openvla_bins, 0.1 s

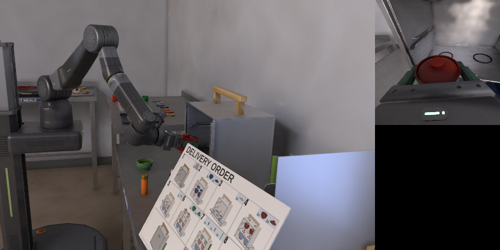R 2 64 1310, 82 16 55, 51 22 -83, 99. Base. Camera 1306, 3 -97 -24

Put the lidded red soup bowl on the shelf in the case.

138 128 131 128 128 128 206 128 128 128
